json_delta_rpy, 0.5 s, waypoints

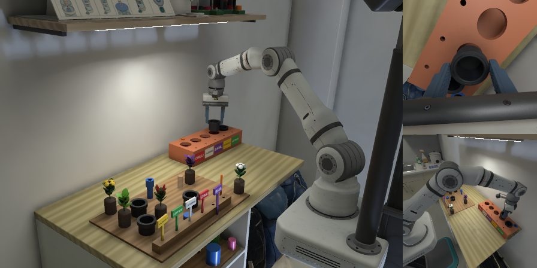R 687 -236 128, 0 0 -100, 80 60 0, 55. Base. Camera -215 1119 665, 55 -76 -35, -80 -59 3

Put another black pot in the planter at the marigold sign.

{"arm": {"position": {"x": 0.2, "y": -2.1, "z": -10.9}, "rotation": {"roll": -0.2, "pitch": -0.1, "yaw": 0.0}, "grip": 0.47}}
